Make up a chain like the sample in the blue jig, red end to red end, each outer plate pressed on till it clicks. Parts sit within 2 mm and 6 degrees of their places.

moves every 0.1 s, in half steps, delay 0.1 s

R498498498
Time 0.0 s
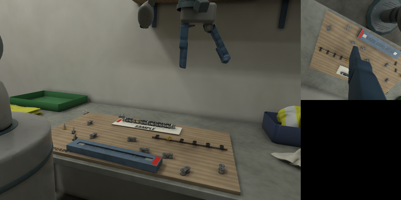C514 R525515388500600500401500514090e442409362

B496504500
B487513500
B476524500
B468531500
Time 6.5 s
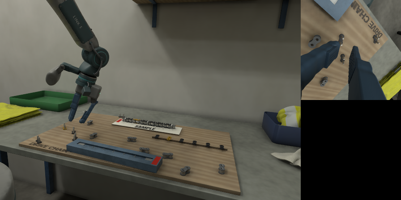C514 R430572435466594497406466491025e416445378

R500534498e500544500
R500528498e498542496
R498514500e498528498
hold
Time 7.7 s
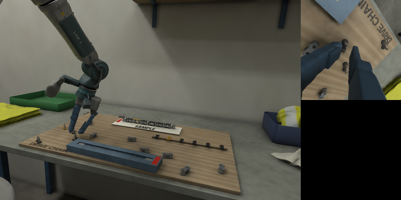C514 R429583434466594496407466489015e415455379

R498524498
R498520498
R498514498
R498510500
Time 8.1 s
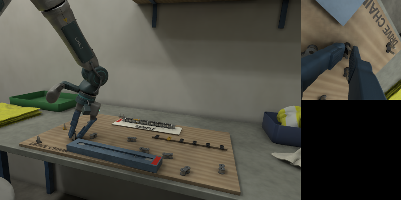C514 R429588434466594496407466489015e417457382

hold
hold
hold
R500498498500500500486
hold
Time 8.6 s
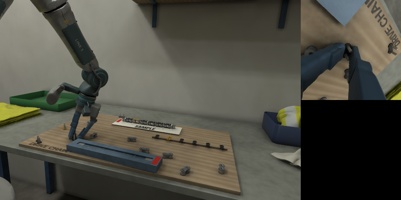C514 R429589435466594496407466489015e418457383

hold
R498498498
hold
hold
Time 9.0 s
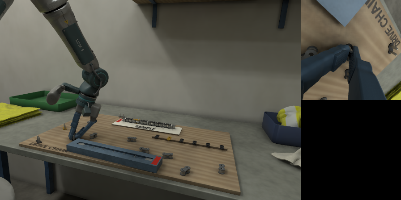C514 R429589435466594496407466489006e418457383

R498484498
R500468498500498500500
R512448490500492500500
R528438480500486500500
R552436464500476500500
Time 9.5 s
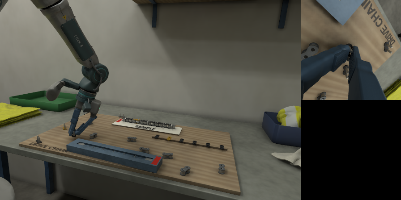C514 R430584434466594495407466487006e416455380

R570444452500466500500
R583458446498460500500
R585470446498460500500
R584478445496460499500
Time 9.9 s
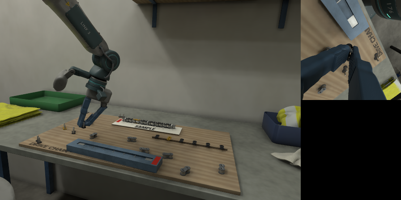C514 R443573426467594490412466468006e418453373

R583484445499460498500
R582490445499460497500
R582492444498458499500
R584496445496458498500
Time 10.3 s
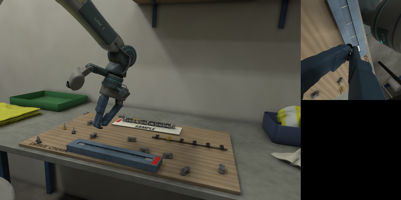C514 R460570415471594481424466445006e423454371

R584500444497460498500
R583506444500460497500
R582510446500460497500
R580518446499460499500
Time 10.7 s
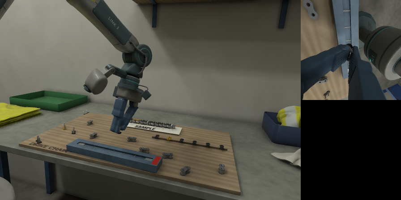C514 R477570404478594473442465426006e430456370

R578524449499462499500
R564532458499468498500
R546538471499476496500
R522536486
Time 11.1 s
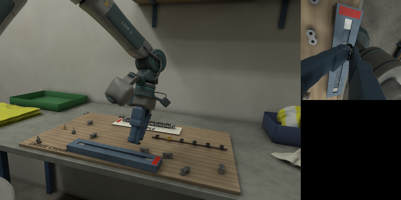C514 R494575393486594468464465413006e438460370

R508528493
R499514498500498500500
hold
R497498499500500500500
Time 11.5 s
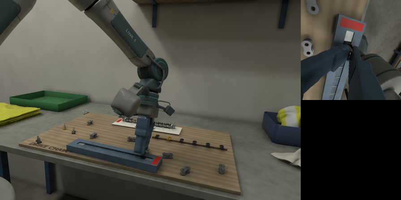C514 R496580392488594468467465412006e440462371

hold
hold
R496504497
R496510497499500503500
R496514497
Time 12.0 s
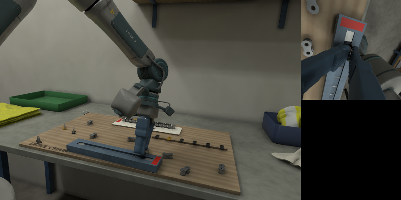C514 R495581392488594468467465412006e440462371

R499510498
R497506499
R497504499502500499510
R497502499502500499507
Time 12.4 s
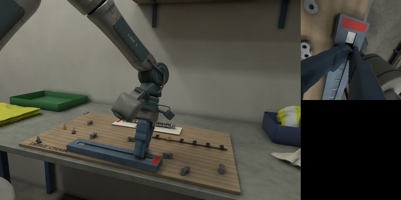C514 R495583392487593467468465412006e441463372

hold
hold
hold
R498496496
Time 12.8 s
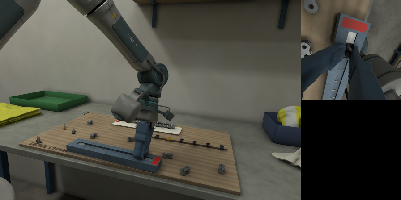C514 R495584392487594468467465412013e441463372

R497494495
R497494495
hold
hold
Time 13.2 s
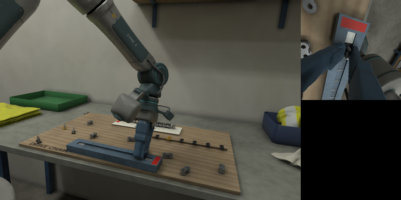C514 R495584392487594468468465412013e441463372

R498484496
R495470498500500500511
R481454508500504500500
R463448524500508500500
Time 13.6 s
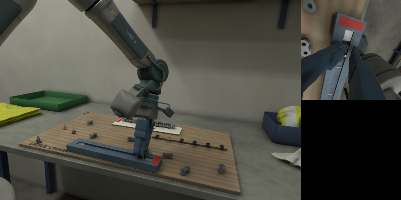C514 R495580392487594468467465412016e440462371

R440450544499514498500
R423458558500518500500
R414468566500522500500
R412476570501524502500
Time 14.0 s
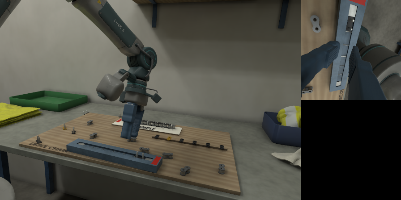C514 R483571401484594469458465416024e432457371

R409482569501524502500
R407488569501522502500
R407492570501522502500
R409494572501524501500
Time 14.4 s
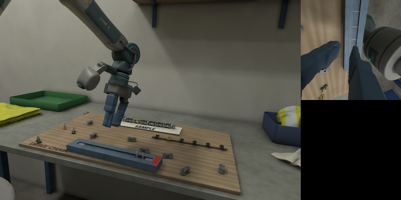C514 R465568416480594471445465424024e424455374

R409496572501524501500
R409498571501524501500
R407502570502524501500
R408504570502524501500
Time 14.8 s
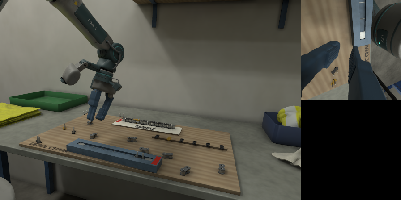C514 R447568430476594475434465434024e418455379

R408508571502522501500
R409510571503522502500
R409516570503524502500
R412520569502524501500
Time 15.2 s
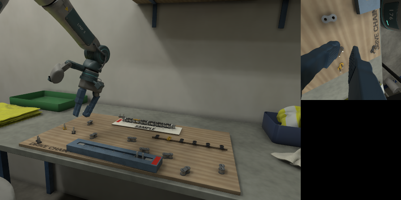C514 R429570445473594479424466445024e413457384

R417528565502522501500
R425534557502518501500
R442538545504514502500
R460540530502510501500
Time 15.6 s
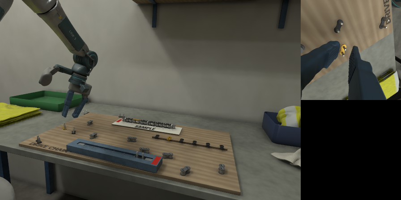C514 R413576457470594483417466456024e408460392

R481536516502506501500
R494526506
R498514499
hold
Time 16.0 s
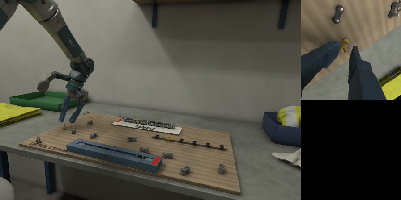C514 R409582460470594484416466459024e408463397

hold
hold
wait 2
R499504497500498500490
R497512497500496500500
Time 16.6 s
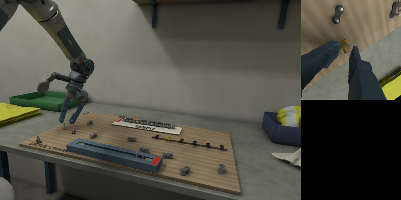C514 R409583460469594485416466458024e408464397

R495518496500496500500
R497518497
R499516497
R501514498
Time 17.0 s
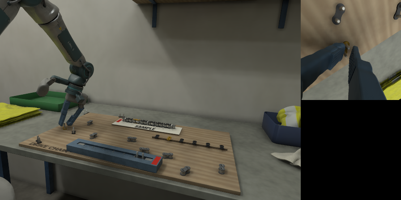C514 R409587460470594484417466457014e408465399

R500510500
R498506499
hold
R499498497
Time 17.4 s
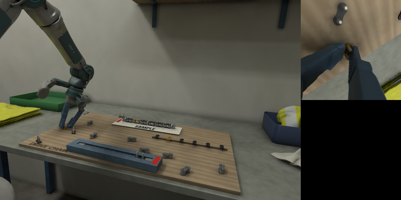C514 R409589460470594484417466457014e408466400

hold
R501498498502500501486
hold
R499496497500500500500
hold
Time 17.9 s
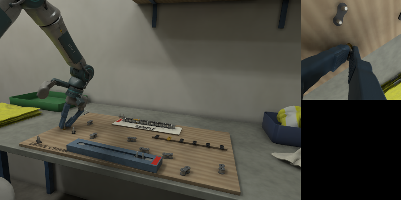C514 R409589460469594484417466457005e408466400

hold
hold
R501486498
R501470496500498500500
R513448488500496500500
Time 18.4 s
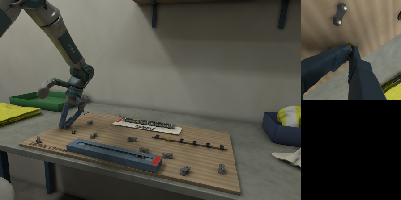C514 R409588460469594484417466457005e408466400

R529438474500492500500
R551436455500486500500
R569444439500480500500
R583456429498478499500
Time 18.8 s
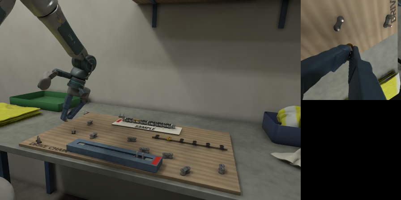C514 R414577455470594483419466452005e409461392

R589468425498476499500
R589476425498476499500
R588480424498476499500
R589486424498476499500
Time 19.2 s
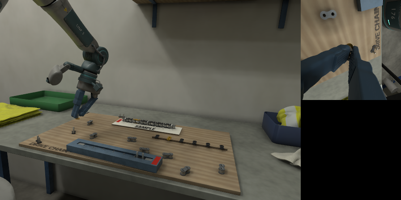C514 R432570441473594479428466439005e413456383

R591490421497474498500
R590494423497474498500
R590496422498474499500
R591500423499476499500
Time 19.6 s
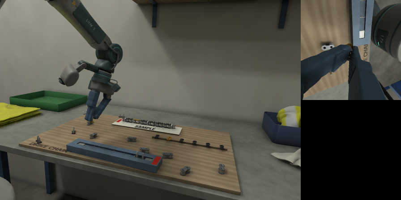C514 R450568426477594475440465428005e418455377

R591504421499476499500
R590510424497474497500
R588514424499474498500
R584520429499476498500
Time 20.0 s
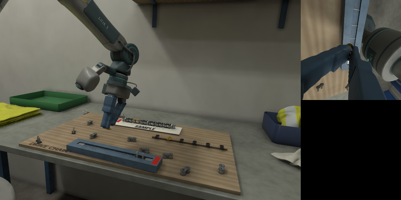C514 R468569411481594471453465419005e425455373

R578526434499478498500
R559534449498482497500
R541538463498488497500
R521534481
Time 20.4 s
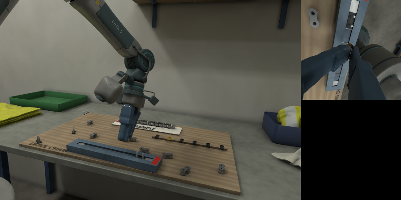C514 R484574398485594468465465413005e432457371

R507528492
R499514498500498500500
hold
hold
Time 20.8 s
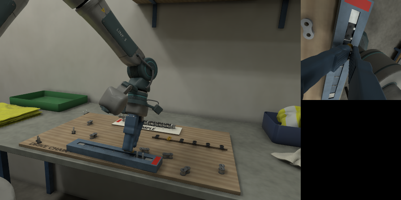C514 R486580395487594467467465412005e435459372

hold
R499504498
R500510500
R498514501
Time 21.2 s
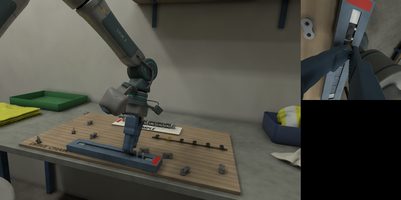C514 R487582396487594467468465412005e436460372

R497510499
R496506497
R499504498502500499510
R499502498500500500507
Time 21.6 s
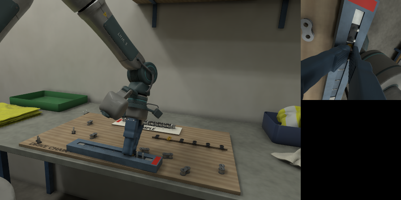C514 R486584396487594467468465412005e437461373

hold
hold
hold
R496494497
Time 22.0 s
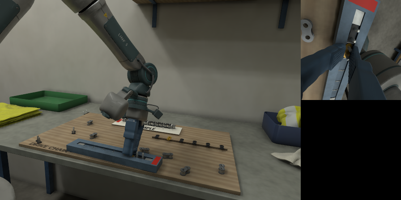C514 R487584396487594467468465412013e437461373

hold
R497494495
R498496496
hold
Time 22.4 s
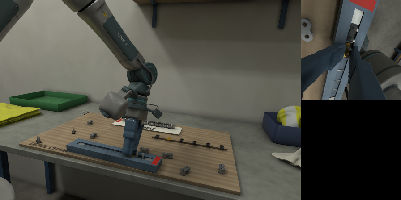C514 R486583395487594467468465412013e437461373

hold
R496486497
R495472498
R484454509502506499500
R469448523502512499511
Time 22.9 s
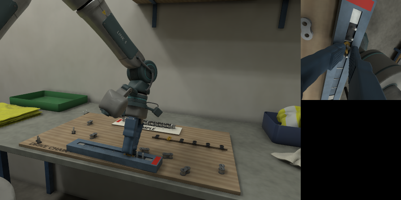C514 R486581395487594467468465412013e435460372

R446450543500522500500
R428460558500528500500
R417470567500532500500
R414478569500534500500
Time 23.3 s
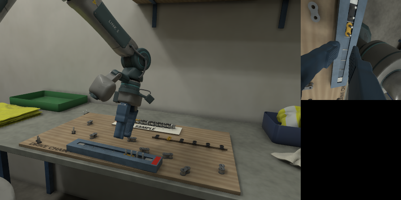C514 R477572403483594470456465417024e428456371

R413486570501534502500
R411490572501534501500
R412496573501536501500
R411500574502536501500
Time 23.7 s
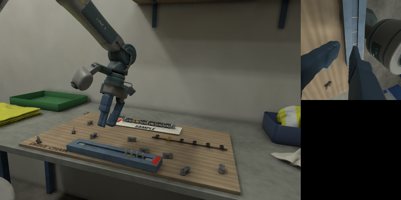C514 R460569418477594474438465429024e422455374

R412504571502534501500
R413508572502534501500
R413512572502534501500
R414518570502534501500
